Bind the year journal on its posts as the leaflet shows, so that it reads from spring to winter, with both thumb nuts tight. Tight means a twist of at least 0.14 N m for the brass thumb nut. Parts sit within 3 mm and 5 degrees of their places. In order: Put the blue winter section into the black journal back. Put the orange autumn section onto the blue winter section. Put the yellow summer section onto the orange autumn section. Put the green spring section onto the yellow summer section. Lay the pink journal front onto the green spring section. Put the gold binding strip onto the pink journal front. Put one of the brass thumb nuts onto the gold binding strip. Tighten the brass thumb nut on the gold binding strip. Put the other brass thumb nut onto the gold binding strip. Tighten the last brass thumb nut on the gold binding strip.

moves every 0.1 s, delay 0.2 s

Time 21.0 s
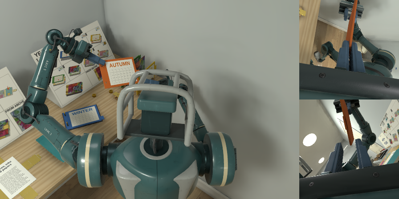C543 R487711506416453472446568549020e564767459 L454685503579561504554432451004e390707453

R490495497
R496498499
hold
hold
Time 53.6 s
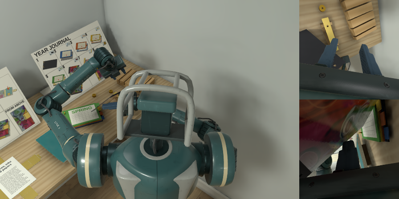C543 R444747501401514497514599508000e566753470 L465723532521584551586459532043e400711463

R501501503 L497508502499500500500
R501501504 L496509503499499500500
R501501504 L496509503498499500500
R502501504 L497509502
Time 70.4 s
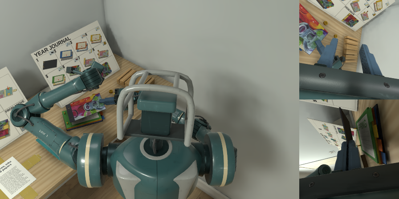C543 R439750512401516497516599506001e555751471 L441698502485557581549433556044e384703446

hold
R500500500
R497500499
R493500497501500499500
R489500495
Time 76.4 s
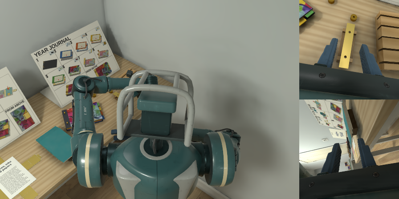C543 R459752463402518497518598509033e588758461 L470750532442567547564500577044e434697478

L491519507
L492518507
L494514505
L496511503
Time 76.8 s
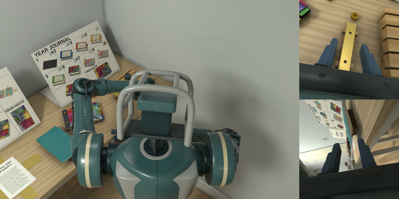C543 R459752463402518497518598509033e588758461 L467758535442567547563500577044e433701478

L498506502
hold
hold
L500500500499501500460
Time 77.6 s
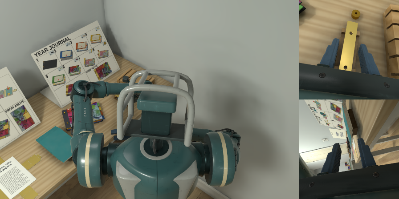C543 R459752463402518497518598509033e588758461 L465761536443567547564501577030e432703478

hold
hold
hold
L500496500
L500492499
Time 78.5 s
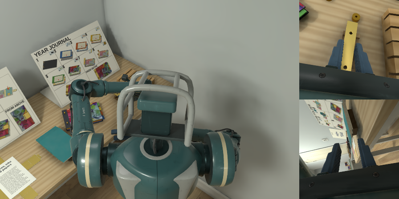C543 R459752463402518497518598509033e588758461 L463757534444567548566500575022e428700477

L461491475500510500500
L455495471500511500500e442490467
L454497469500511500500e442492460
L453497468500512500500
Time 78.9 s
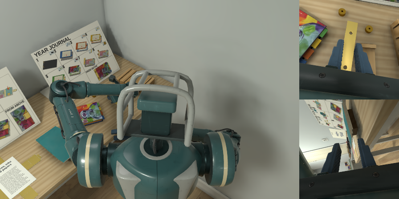C543 R459752463402518497518598509033e588758461 L448753524451567556575500566022e408695467

L453497468499512501500
L453498468499512501500
L456498470500511500500
L458499471500510500500
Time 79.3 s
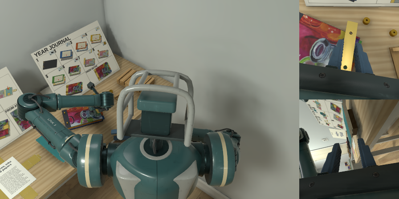C543 R459752463402518497518598509033e588758461 L429752511462567564586500551022e384697444

L465501476500509500500
L473504482500507500500
L483505489500504500500
L491505494
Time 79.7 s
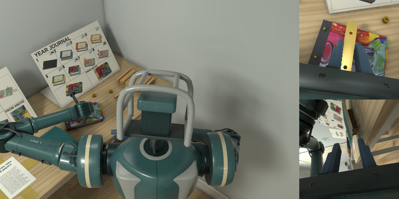C543 R459752463402518497518598509033e588758461 L414752501471567568592500539022e372707416

L496504498
hold
L500501500
hold
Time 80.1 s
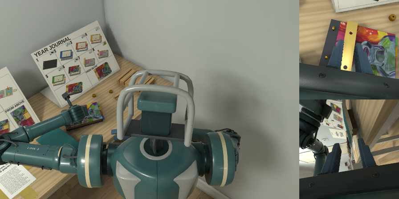C543 R459752463402518497518598509033e588758461 L412754499472567569593500538022e371710412

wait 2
L495500500500501501500
L490501500
L483502499
L478503499
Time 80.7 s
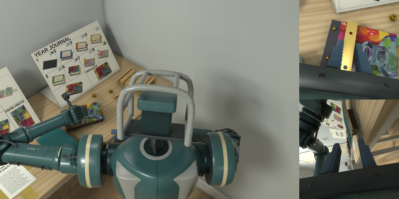C543 R459752463402518497518598509033e588758461 L409754499472567569593501537022e371710410

L479504499500500501500
L484504499
L492504500
L497504500
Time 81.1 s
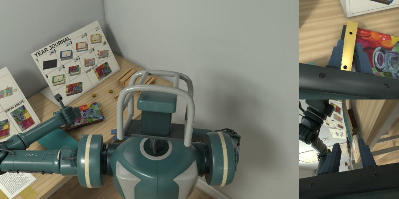C543 R459752463402518497518598509033e588758461 L402755499472567569593501537022e371714403

L499506500
L500506500
L500506500
L500506500
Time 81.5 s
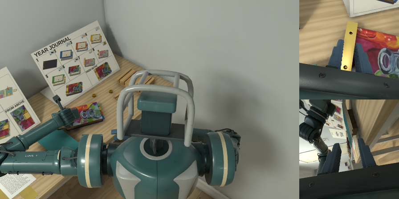C543 R459752463402518497518598509033e588758461 L401757499472567569593501537022e371714402

hold
L500501500
hold
hold
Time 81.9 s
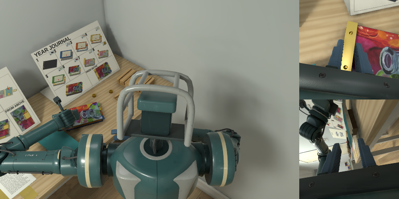C543 R459752463402518497518598509033e588758461 L401759499472567569593501537022e371714402

L500501500500500500515
hold
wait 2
L500497499500500500463
L501494498
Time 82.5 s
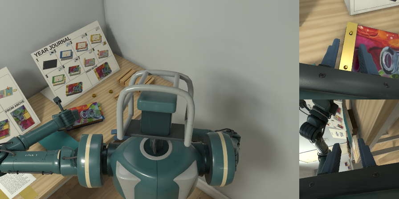C543 R459752463402518497518598509033e588758461 L401759499472567569593501537037e371714402

L502488499500499498503
L505483502499496495500
L509482509497490489514
L514484519495484483500
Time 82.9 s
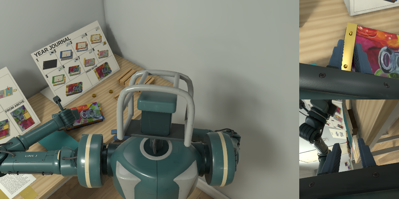C543 R459752463402518497518598509033e588758461 L402756499472567568592500538029e371713403

L518490531492478478504
L523497540489473474500
L526502544487469473500e525469568
L527504544486467474500
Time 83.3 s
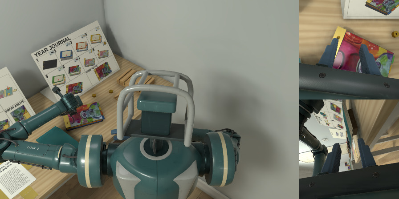C543 R459752463402518497518598509033e588758461 L409750510477583551572480566042e374703424

L527503543486465477500
L525503541485464480500
L522503537486464483500
L519503533488463486500
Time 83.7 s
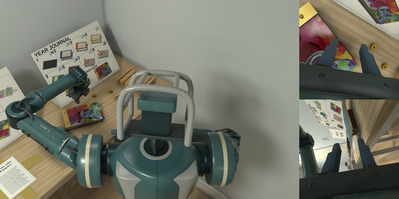C543 R459752463402518497518598509033e588758461 L419752526487596527530478593042e389696450

L515505527490464490500
L512507521492466493500
L507510514494471496500
L504511508497477498500
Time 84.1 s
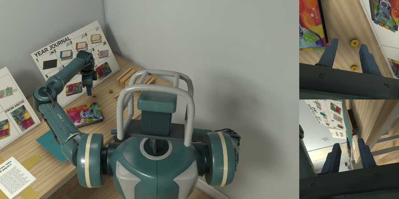C543 R459752463402518497518598509033e588758461 L427753539497600505476495597042e406698466

L501508504499485499500
L500505501500493500500
L499502501500497500500
hold
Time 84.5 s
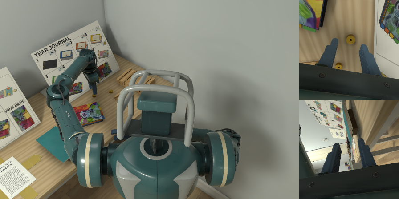C543 R459752463402518497518598509033e588758461 L429757542500600500448500586042e410700470

L500500500
hold
hold
L500503501
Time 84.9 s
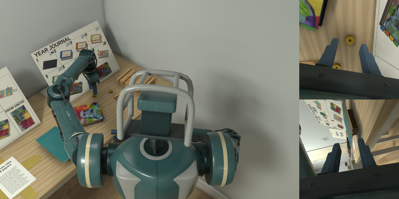C543 R459752463402518497518598509033e588758461 L429758542500600499447501585042e410701470

L500507501501500500500
L500513501
L499516501
L500515501
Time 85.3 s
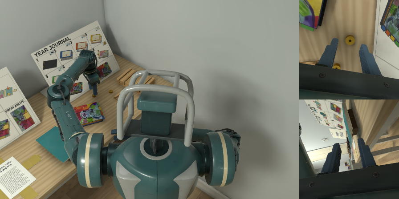C543 R459752463402518497518598509033e588758461 L429759543500600500447500585042e410702470

L500511501
L500507500
L500504500
hold
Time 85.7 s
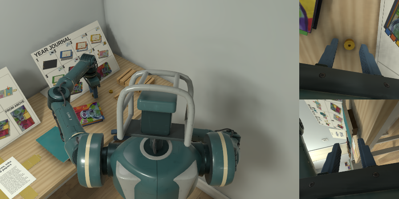C543 R459752463402518497518598509033e588758461 L428765543500600500447500585042e410704470

hold
L500500500500500500460
L500500500500500500460
L500500500500500500460
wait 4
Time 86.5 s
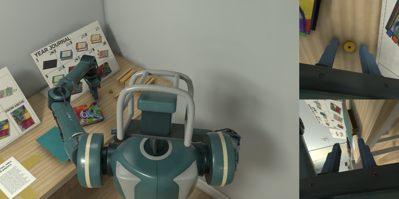C543 R459752463402518497518598509033e588758461 L429766543500600500447500585037e410704470

L500500500500500500467
hold
hold
hold
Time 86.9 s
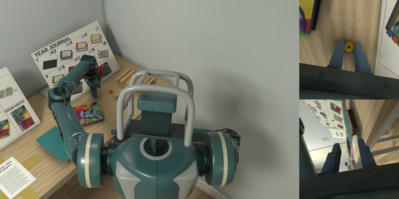C543 R459752463402518497518598509033e588758461 L429766543500600500447500585019e410704470

hold
L500495500
L499490500
L496483497
L491480492498500499500
L483479484497500499500
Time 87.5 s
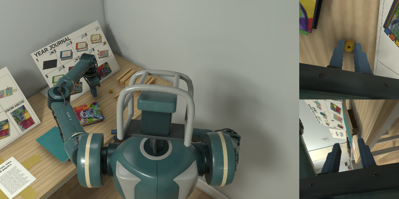C543 R459752463402518497518598509033e588758461 L428762543500600500448500585019e410703469

L476481475496500499500
L471484465497500499500e466487473
L469489458498500498500
L467492453499498499500
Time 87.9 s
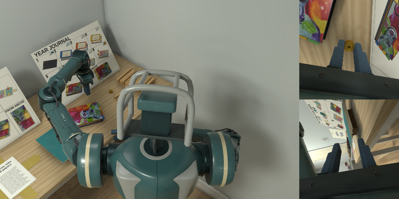C543 R459752463402518497518598509033e588758461 L417753531501600496448504585019e400698462

L468495452500495501500
L471499458501490502500
L473504464502486502500
L478507473502483501500
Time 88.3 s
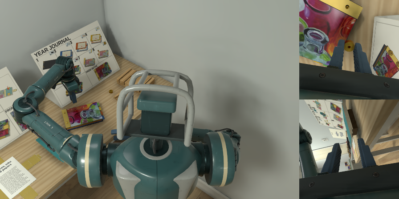C543 R459752463402518497518598509033e588758461 L406752514501600498441503581019e383698443

L485508483502484501500
L493507492501488501500
L497506497500492500500
L499504499499496500500
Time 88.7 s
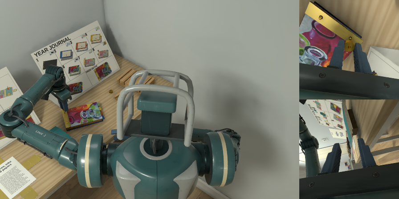C543 R459752463402518497518598509033e588758461 L399755506500600501425499566019e378701433

hold
hold
hold
L500501501
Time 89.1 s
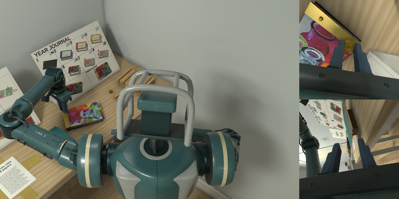C543 R459752463402518497518598509033e588758461 L399756505500600500423500564019e378701433

L500502501
L499503501
L499504501
L500505501
L500505500
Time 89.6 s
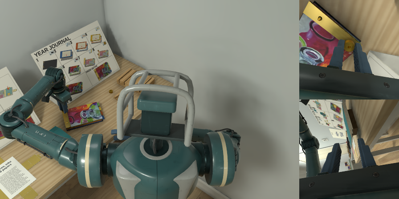C543 R459752463402518497518598509033e588758461 L399757506500600500423500564019e378701434

L500505500
L500504500
L500502500
hold
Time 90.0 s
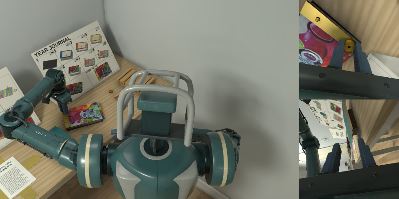C543 R459752463402518497518598509033e588758461 L399759506500600500423500564019e378702434

hold
L500501500500522500500
L500502500500545500500
L500502500500556500500e500500500
L500502500500558500500
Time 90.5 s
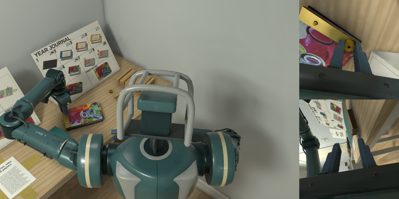C543 R459752463402518497518598509033e588758461 L399759506500600500446500584019e378702434

L500502500500558500500
L500502500500554500500
L500502500500542500500
L500500500500483500500
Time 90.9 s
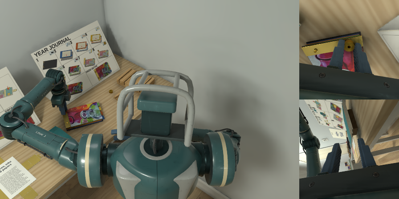C543 R459752463402518497518598509033e588758461 L399759506500600500524500597019e378703434

hold
L500500500500484500500
hold
hold
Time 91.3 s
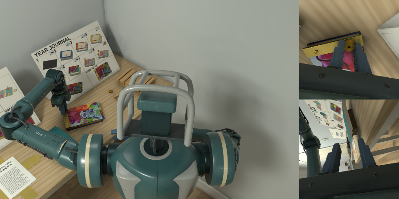C543 R459752463402518497518598509033e588758461 L399759506500600500509500600019e378703434

L500501500500523500500
L500501500500546500500e500497499
L500501500500557500500
L500501500500557500500
L500501500500556500500
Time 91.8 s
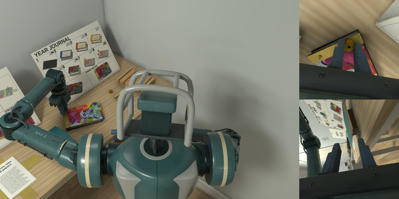C543 R459752463402518497518598509033e588758461 L399759506500600500558500581019e378702434

L500501500500554500500
L500501500500534500500
L500501500500513500500
hold
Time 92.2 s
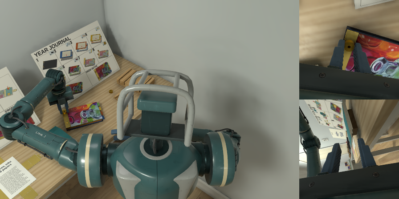C543 R459752463402518497518598509033e588758461 L399759506500600500596500528019e378703434

hold
L500501500500522500500
L500501500500544500500
L500501500500555500500e500498499
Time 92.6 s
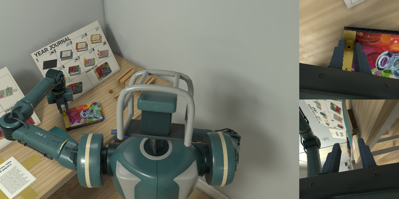C543 R459752463402518497518598509033e588758461 L399759506500600500598500521019e377704434

L500501500500555500500
L500501500500555500500
L500501500500552500500
L500501500500533500500
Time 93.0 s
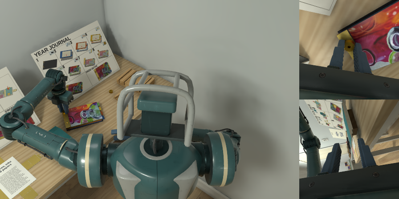C543 R459752463402518497518598509033e588758461 L399759506500600500584500446019e378704434

hold
L500501500500502500500
hold
hold
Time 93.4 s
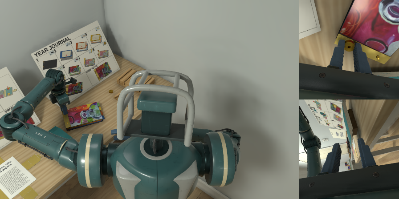C543 R459752463402518497518598509033e588758461 L399759506500600500557500418019e378704434

L500501500500521500500
L500501500500542500500
L500501500500550500500e500500500
L500501500500551500500
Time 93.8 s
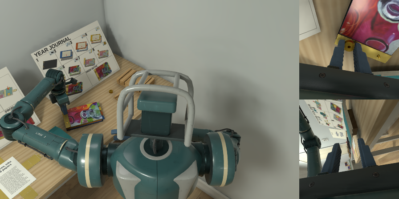C543 R459752463402518497518598509033e588758461 L399759506500600500540500408019e378704434

L500501500500552500500
L500501500500552500500
L500501500500552500500e500498499
L500501500500553500500
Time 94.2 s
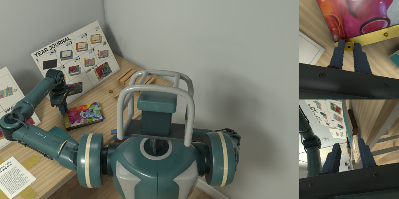C543 R459752463402518497518598509033e588758461 L399759506500600500467500406019e377705434

L500501500500553500500
L500501500500553500500
L500501500500552500500
L500501500500548500500
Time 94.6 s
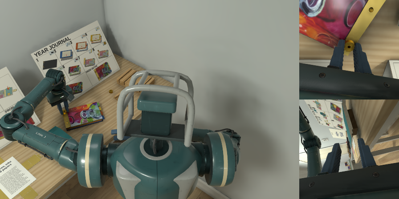C543 R459752463402518497518598509033e588758461 L399759506500600500411500454019e377705434

L500501500500531500500
hold
hold
hold
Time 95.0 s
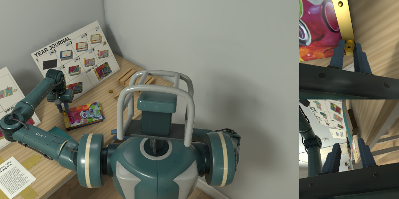C543 R459752463402518497518598509033e588758461 L399759506500600500400500508019e377705434

L500501500500500500512
hold
hold
hold
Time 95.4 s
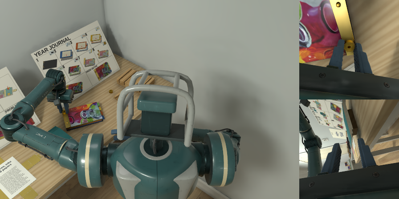C543 R459752463402518497518598509033e588758461 L399759506500600500400500509029e377705434

hold
hold
L500499500500477500500e500496499
L500499500500454500500
L500499500500444500500
